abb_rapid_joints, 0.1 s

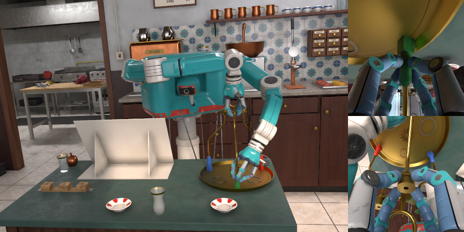R joints 93 21 -69 68 -75 93 43, 458 15 295, -21 13 -97, -91 -40 14, 23, tips 0 -18 123, 19 0 123, 0 19 123, -19 0 123. L joints 71 18 -90 51 -57 40 72, 534 -23 53, 2 -61 -79, 68 59 -44, 11, tips 0 13 123, 15 0 123, 0 -12 124, -12 0 122. Torso joints 485. Base. Camera 1558 -651 575, -91 34 -22, 36 93 -7
T_ROB_R: MoveAbsJ [92.8,20.6,-69.3,67.8,-74.9,92.6,43.3], vmax, fine, tool0;
T_ROB_R: g_MoveTo 22.9;
T_ROB_R: Set_thumb [0.0,-17.7,123.0];
T_ROB_R: Set_index [18.6,0.0,123.3];
T_ROB_R: Set_middle [0.0,18.7,123.2];
T_ROB_R: Set_ring [-18.6,0.0,123.1];
T_ROB_L: MoveAbsJ [71.1,17.9,-89.6,51.4,-57.0,39.8,72.3], vmax, fine, tool0;
T_ROB_L: g_MoveTo 11.2;
T_ROB_L: Set_thumb [0.0,12.5,123.0];
T_ROB_L: Set_index [14.8,0.0,123.2];
T_ROB_L: Set_middle [0.0,-12.1,123.7];
T_ROB_L: Set_ring [-12.0,0.0,122.3];
Set_torso [484.9];
Set_base [0.0,0.0,0.0];

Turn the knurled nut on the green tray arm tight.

T_ROB_R: MoveAbsJ [93.9,20.9,-71.4,67.5,-73.2,91.4,68.5], vmax, fine, tool0;
T_ROB_R: g_MoveTo 5.4;
T_ROB_R: Set_thumb [0.0,-10.6,119.4];
T_ROB_R: Set_index [7.4,0.0,118.2];
T_ROB_R: Set_middle [0.0,8.0,118.1];
T_ROB_R: Set_ring [-8.5,0.0,118.0];
T_ROB_L: MoveAbsJ [70.2,17.6,-89.2,50.8,-57.0,39.5,71.1], vmax, fine, tool0;
T_ROB_L: g_MoveTo 0.0;
T_ROB_L: Set_thumb [3.0,-7.5,111.0];
T_ROB_L: Set_index [-19.2,-1.0,99.2];
T_ROB_L: Set_middle [9.0,22.9,93.7];
T_ROB_L: Set_ring [16.1,-1.0,99.4];
Set_base [0.1,0.0,0.0];
